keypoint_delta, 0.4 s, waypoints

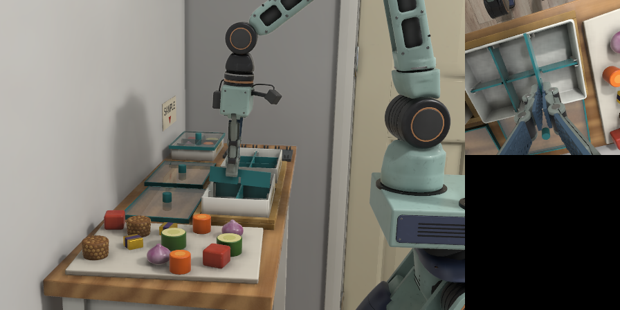R 5 351 1311, -6 100 0, -14 0 -99, 2. Base. Camera 459, 0 24 97, 100 -1 0

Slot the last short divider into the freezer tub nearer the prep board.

R497507499499501495501501504
